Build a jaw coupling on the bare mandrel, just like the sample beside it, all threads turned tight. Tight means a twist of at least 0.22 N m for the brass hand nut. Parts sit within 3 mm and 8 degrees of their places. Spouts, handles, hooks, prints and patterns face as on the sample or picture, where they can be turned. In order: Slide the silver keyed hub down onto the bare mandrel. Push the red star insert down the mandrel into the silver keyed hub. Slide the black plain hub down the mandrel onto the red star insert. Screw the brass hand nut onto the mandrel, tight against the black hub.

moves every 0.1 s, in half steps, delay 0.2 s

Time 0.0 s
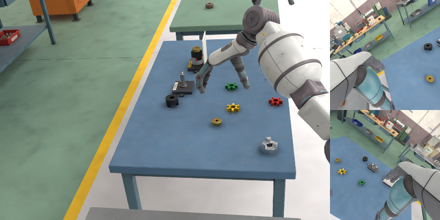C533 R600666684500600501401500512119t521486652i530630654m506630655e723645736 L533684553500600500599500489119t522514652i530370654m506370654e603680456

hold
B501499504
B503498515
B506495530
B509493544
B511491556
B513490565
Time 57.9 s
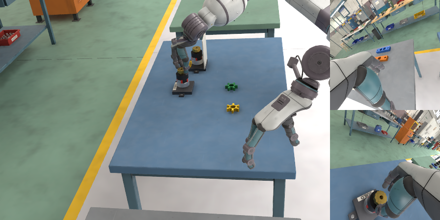C533 R498727678500600500456500590051t524519654i530590654m505590655e608647709 L554684465500600500591500541119t522514652i530370654m506370654e663680417

R480500500t501514498
R482500505t500514498
R482500507t499514498
R483500512t497514498
R485502516t496513498
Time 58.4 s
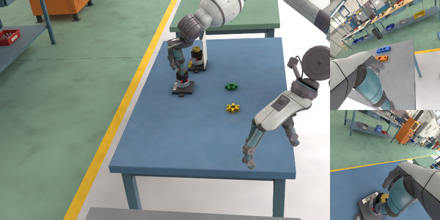C533 R494727677500600500457500590047t526523654i530590654m505590655e605646706 L554684464500600500591500541119t522514652i530370654m506370654e663680417

R488502519t494512498
R492500520t493510498
R496500521t492507498
R499502521t491502499e504514513
R502502521t490499500
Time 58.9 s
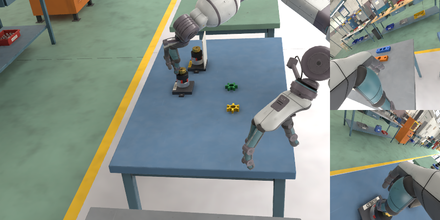C533 R490727680500600500457500590036t527534652i530590654m505590655e603646705 L554684465500600500591500541119t522514652i530370654m506370654e663680417

R505502521t489497500
R507502521t489494501
R510502518t490491501
R513502515t492488501
R517502511t494487501
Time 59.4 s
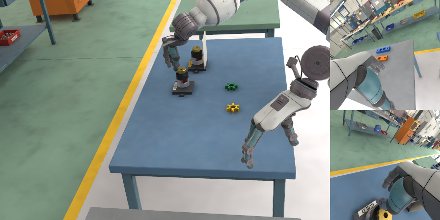C533 R490727685500600500457500590033t520537652i530590654m505590655e605648708 L554684465500600500591500540119t522514652i530370654m506370654e663680417

R520504508t497485501
R523504502t499484501
R523504497t501484502
R520504491t502484502
R518504487t504484502
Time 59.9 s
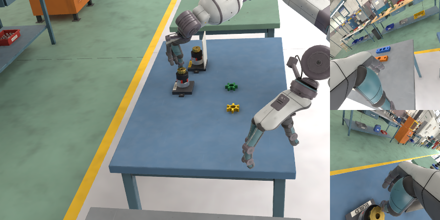C533 R494727688500600500457500590038t515532652i530590654m505590655e609651712 L554683465500600500591500540119t522514652i530370654m506370654e663680417

R517504483t506485502
R512502481t508487501
R510502481t510490501
R505502480t512493501
R502500480t512497501
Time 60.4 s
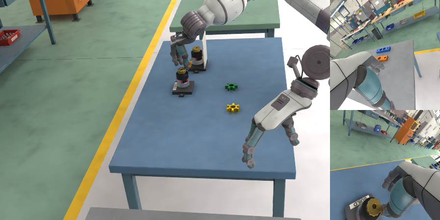C533 R498727686500600500456500590050t514520653i530590654m505590655e611651714 L554683465500600500591500541119t522514652i530370654m506370654e663680417

R500500480t512501501
R497500480t510505500
R494502483t508508500
R490500485t507510500
R488500486t503511500
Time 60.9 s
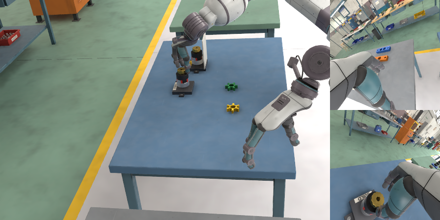C533 R499727681500600500456500590056t524514654i530590654m505590655e610649711 L554684464500600500591500541119t522514652i530370654m506370654e663680417

R487500490t503512499
R487500493t502513499
Rt501513499
Rt500513499
Rt500513498
